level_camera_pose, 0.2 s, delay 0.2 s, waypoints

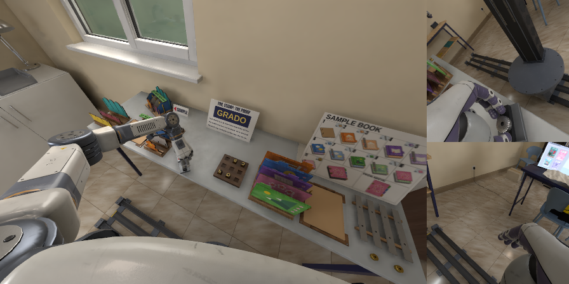R 656 473 -285, 38 92 -5, -15 0 -99, 96, tips 15 -12 123, 21 106 124, 4 106 125, -13 107 122, -28 104 102. L -155 624 387, -1 100 -1, -56 0 83, 29, tips 15 -25 124, 24 -69 125, 7 -69 126, -10 -40 63, -22 -40 58. Base. Head 10 50. Camera 1428, 0 77 64, 100 0 0
R664618179538592495485500401096t500500500i500500500m500500500r500500500l500500500 L461656347499600499444500583029t500500500i500500500m500500500r500500500l500500500 B500500500 E500500

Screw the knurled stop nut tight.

L461656347500600500401500515028i500501500r500500503 E499500
